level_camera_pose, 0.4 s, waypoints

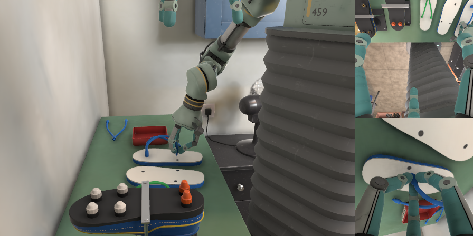R 0 422 834, -29 96 5, -94 -29 19, 7, tips 0 -11 146, 10 6 145, -10 5 146. L 22 16 530, 0 100 0, -59 0 81, 142, tips 0 82 147, 71 -41 147, -71 -41 147. Base. Camera 1257, 0 36 93, 100 0 0
R500605458471596505406471519007t500500500i500500500m500500500 L506504383500600500441500581142t500500500i500500500m500500500 B500500500

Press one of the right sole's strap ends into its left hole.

R501607458471596505406470519005t500516490i480488485m521488485
